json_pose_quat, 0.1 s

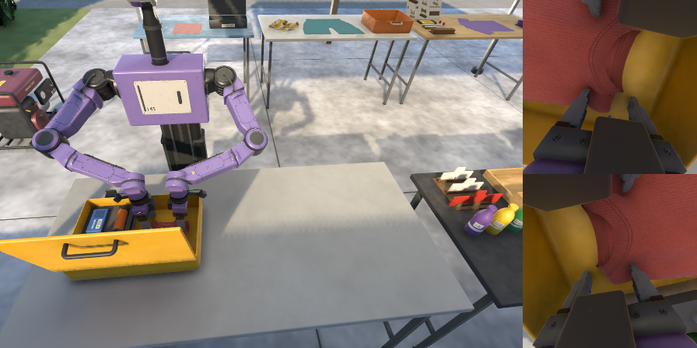R 463 -89 33, 9 6 -99, 100 -2 9, 70. L 467 40 32, 9 -6 -99, -100 2 -9, 70. Base. Camera 1203 246 999, -71 11 -70, 12 99 3
{"right": {"position": [0.463, -0.089, 0.033], "rotation": [0.010, 0.711, 0.701, 0.055], "gripper": 0.070}, "left": {"position": [0.467, 0.040, 0.032], "rotation": [0.010, -0.699, 0.713, -0.053], "gripper": 0.070}, "base": [0.000, 0.000, 0.000]}

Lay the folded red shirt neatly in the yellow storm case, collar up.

{"right": {"position": [0.461, -0.089, 0.047], "rotation": [0.009, 0.711, 0.701, 0.054]}, "left": {"position": [0.465, 0.040, 0.046], "rotation": [0.009, -0.699, 0.713, -0.052]}}
